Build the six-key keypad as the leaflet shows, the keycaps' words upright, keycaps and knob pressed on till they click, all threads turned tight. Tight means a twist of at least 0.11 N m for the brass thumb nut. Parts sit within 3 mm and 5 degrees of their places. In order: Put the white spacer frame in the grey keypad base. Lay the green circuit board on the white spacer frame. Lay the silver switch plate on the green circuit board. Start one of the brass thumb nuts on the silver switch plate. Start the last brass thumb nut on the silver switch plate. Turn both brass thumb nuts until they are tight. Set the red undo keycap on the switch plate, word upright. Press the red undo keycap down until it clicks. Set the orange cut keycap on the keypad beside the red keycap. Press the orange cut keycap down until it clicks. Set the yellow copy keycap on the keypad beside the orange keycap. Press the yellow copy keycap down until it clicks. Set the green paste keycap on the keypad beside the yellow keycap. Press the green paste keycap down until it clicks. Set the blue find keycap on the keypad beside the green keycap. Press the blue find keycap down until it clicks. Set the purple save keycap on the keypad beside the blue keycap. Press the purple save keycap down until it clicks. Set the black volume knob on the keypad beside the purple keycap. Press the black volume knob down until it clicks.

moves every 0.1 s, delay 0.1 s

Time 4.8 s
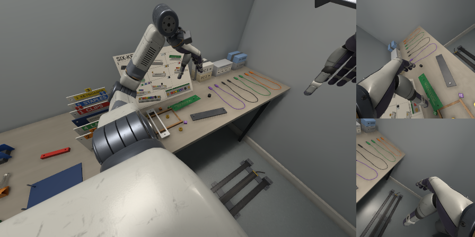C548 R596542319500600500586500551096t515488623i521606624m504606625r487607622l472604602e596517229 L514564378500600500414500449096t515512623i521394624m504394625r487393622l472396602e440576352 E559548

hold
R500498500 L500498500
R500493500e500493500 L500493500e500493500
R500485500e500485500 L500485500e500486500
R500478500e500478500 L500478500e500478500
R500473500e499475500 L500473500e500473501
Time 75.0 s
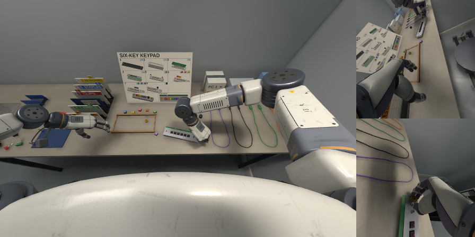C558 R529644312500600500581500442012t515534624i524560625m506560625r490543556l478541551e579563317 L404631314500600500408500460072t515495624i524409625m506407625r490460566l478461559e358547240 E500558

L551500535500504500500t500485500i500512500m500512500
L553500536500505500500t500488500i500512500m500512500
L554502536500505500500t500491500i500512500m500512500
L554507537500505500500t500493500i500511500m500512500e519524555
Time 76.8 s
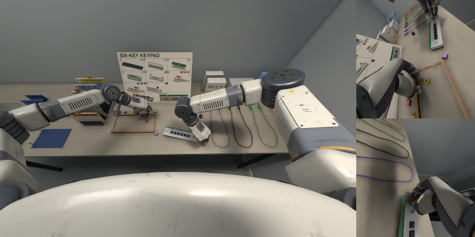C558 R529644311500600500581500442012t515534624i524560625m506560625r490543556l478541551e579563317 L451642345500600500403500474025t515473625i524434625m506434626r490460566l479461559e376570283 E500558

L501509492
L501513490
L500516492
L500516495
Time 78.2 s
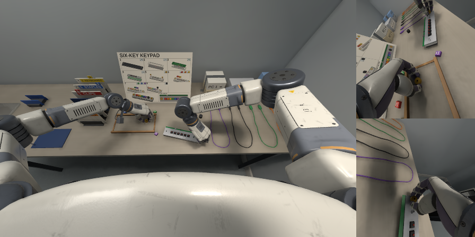C558 R529644311500600500581500442012t515534624i524560625m506560625r490543556l478541551e579563317 L452650342500600500403500474016t515469625i524437625m506439626r490460566l479461559e376573282 E500558

Lt500499499i500501500m500501499
Rt502512496i498491497 Lt500493498i499502499m500503498
Lt501487496i499504498m500504497r500500497l500500498
Lt501484495i499506498m500507497
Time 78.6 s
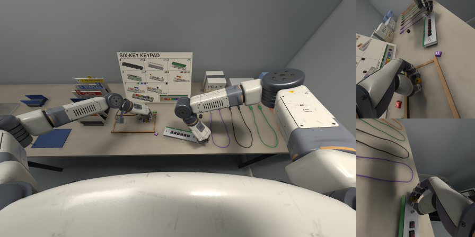C558 R529644311500600500581500442012t515534624i524560625m506560625r490543556l478541551e579563317 L452650342500600500403500474014t515468624i523438625m506440625r490460566l479461559e376573282 E500558

L500498500i499507498r500500497l501500497
L499496500t501487496r500500497
L502490498500498500500l501499498
L507484495500492499500r500500497l500499498
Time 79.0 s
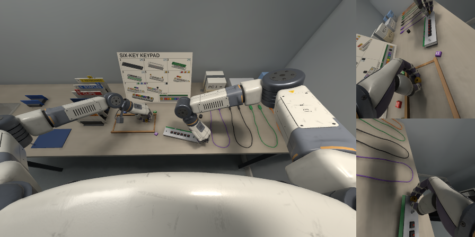C558 R529644311500600500581500442012t515533624i523560625m506560625r490543556l478541551e579563317 L451649342500600500403500474012t515466624i524438625m507441625r490460562l479461556e376572282 E500558

L514480490500485500500
L520480486500478500500r500499497l500500498
L525480483500473500500e497508490
L528485481500470500500r500499498l500499498e502525488
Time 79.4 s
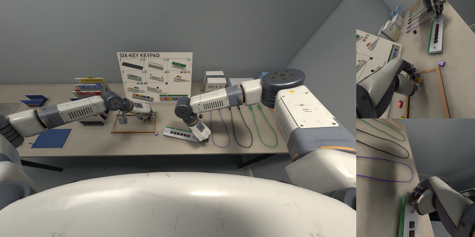C558 R529644311500600500581500442012t515533624i523560625m506560625r490543556l478541551e579563317 L457642338500600500412500453012t515466624i524438625m507441625r490459559l479460553e374570279 E500558

L529489480500466500500e510541488
L530492481500464500500r499499498l500499498e520550492
L532495480500461500500e531554498
L533498479501460500500
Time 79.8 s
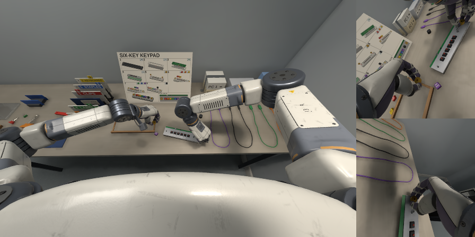C558 R529644311500600500581500442012t515533624i523560625m506560625r490543556l478541551e579563317 L469637329500600499441499419012t515466624i524438625m507441625r490458556l478459551e380588276 E500558

L529500482501466500500
L521503487501476500500
L511504493500487500500
L504504497
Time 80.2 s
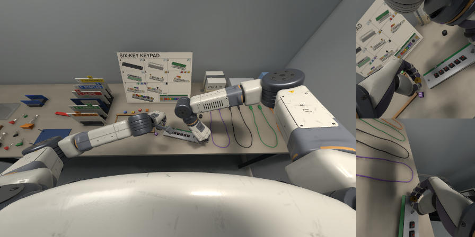C558 R529644311500600500581500442012t515533624i523560625m506560625r490543556l478541551e579563317 L479638323501600500478501402012t515466624i524438625m507441625r490458556l478458551e393602278 E500558

hold
hold
hold
hold
hold
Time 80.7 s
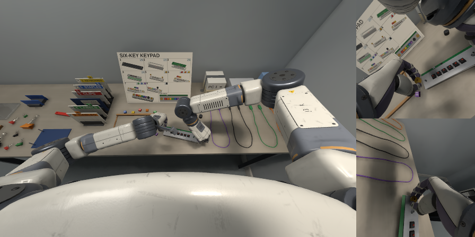C558 R529644311500600500581500442012t515533624i523560625m506560625r490543556l478541551e579563317 L480638323500600500480500402012t515466624i524438625m507441625r490458556l478458551e394602278 E500558

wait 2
L502502500
L504504499500500501500
L507507498
L509509497
L507510498
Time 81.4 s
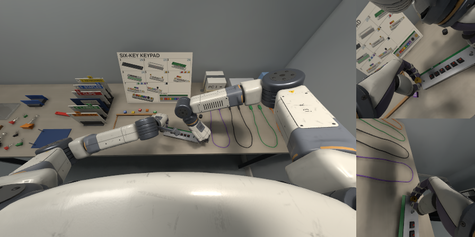C558 R529644311500600500581500442012t515533624i523560625m506560625r490543556l478541551e579563317 L481640322500600500480500402012t515466624i524438625m507441625r490458556l478458551e395603278 E500558

L503510499
L501508500
L500505500
hold
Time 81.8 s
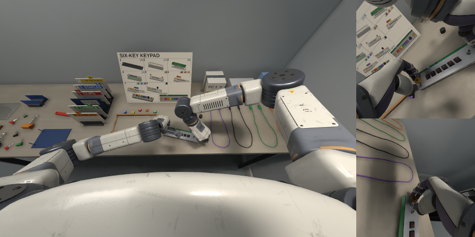C558 R529644311500600500581500442012t515533624i523560625m506560625r490543556l478541551e579563317 L483644322500600500480500402012t515466624i524438625m507441625r490458556l478458551e397605277 E500558

hold
R500500500500512500500 L499501500500511500500
R500500500500525500500t501514496m501493497 L499501500500524500500t501486496i499508498r500499500e480480504
R500500500500543500500 L499501500499538500500
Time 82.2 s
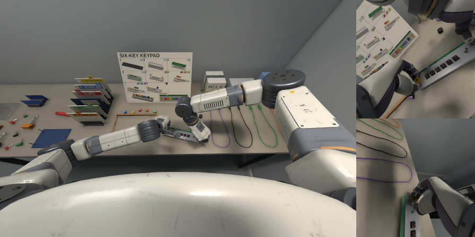C558 R529644311500600500575500434012t515533624i523560625m506560625r490543556l478541551e579563317 L483644322500600500471500404012t516466624i524438625m506441625r490458556l478458551e396605277 E500558

R500500500500555500500e531507487 L500501500499546500500
R500500500500562501500 L500501500499547500500
R500500500500562501500 L500501500500543499500
R500500500500563501500e546504473 L500501500500539499500
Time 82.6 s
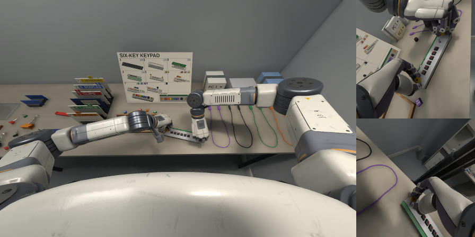C558 R529644311500600500501500400012t515533624i524560625m507560625r490543556l478541551e595567309 L483644322499600500419499441012t516466624i524438625m506441625r490457556l478458551e385589282 E500558

R500500500500563500500 L500500500500536499500
R500500500500563500500 L500500500499534500500
R500500500500562500500e545497463 L500501500499533500500
R500500500500559501500 L500501500499534500500
